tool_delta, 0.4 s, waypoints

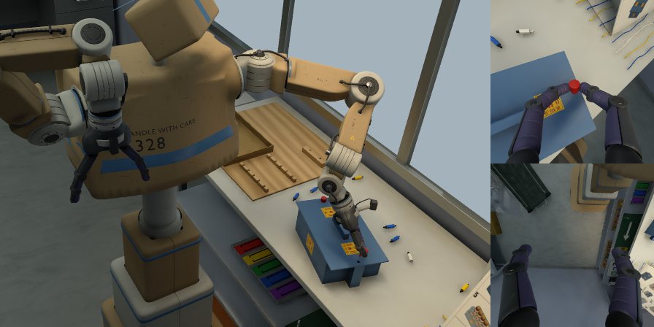R -217 711 862, 0 100 0, 85 0 53, 126, tips 0 -74 146, 0 74 147. L 408 1088 1102, 49 85 -21, -9 -19 -98, 13, tips 0 19 145, 0 -11 145. Base. Camera 1222, 4 59 80, 100 -7 0

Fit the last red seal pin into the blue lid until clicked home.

R500500500 L494501500493528520487t500489496i500516492 B500500500
